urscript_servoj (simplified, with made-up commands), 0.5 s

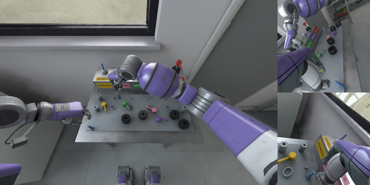R joints 77 12 -66 94 39 -68 21, 493 121 113, 1 2 -100, 65 76 2, 13, tips 15 27 124, 15 67 125, 7 44 74, -10 40 66. L joints 33 100 -44 135 90 -21 -29, 306 246 117, 2 -2 -100, -51 86 -3, 13, tips 15 -27 124, 15 -67 125, 6 -43 74, -10 -40 66. Torso joints 434. Base. Head 0 55. Camera 157 0 546, 57 0 -82, 0 -100 0
right: servoj([1.3400, 0.2027, -1.1513, 1.6459, 0.6809, -1.1897, 0.3679])
right: rq_move(221)
right: set_thumb([0.015, 0.027, 0.124])
right: set_index([0.015, 0.067, 0.125])
right: set_middle([0.007, 0.044, 0.074])
right: set_ring([-0.010, 0.040, 0.066])
left: servoj([0.5734, 1.7375, -0.7739, 2.3619, 1.5626, -0.3646, -0.5063])
left: rq_move(222)
left: set_thumb([0.015, -0.027, 0.124])
left: set_index([0.015, -0.067, 0.125])
left: set_middle([0.006, -0.043, 0.074])
left: set_ring([-0.010, -0.040, 0.066])
set_torso([0.434])
set_base([0.000, 0.000, 0.0000])
set_head([0.0007, 0.9608])

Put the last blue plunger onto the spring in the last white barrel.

right: servoj([1.3300, 0.1927, -1.1590, 1.6457, 0.6671, -1.1833, 0.3742])
right: rq_move(220)
right: set_index([0.015, 0.066, 0.125])
right: set_middle([0.006, 0.044, 0.073])
right: set_ring([-0.010, 0.040, 0.065])
left: servoj([0.5552, 1.7609, -0.8121, 2.3753, 1.5651, -0.3175, -0.5482])
left: rq_move(221)
left: set_ring([-0.010, -0.040, 0.065])
set_base([0.000, 0.000, 0.0002])
set_head([-0.0009, 0.9602])
